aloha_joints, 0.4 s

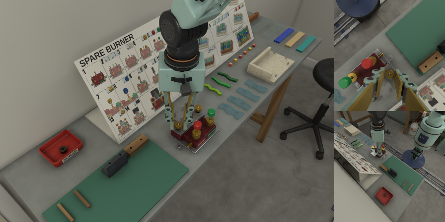R joints 13 41 105 0 34 -144, 773 -167 85, 0 0 -100, 75 67 0, 29. Torso joints 147. Camera 408 293 753, 46 -51 -73, -74 -67 0
[0.219, 0.713, 1.830, -0.006, 0.597, -2.515, 0.16, 0.147]

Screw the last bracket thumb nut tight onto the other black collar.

[0.219, 0.712, 1.831, -0.005, 0.598, -2.523, 0.00, 0.147]
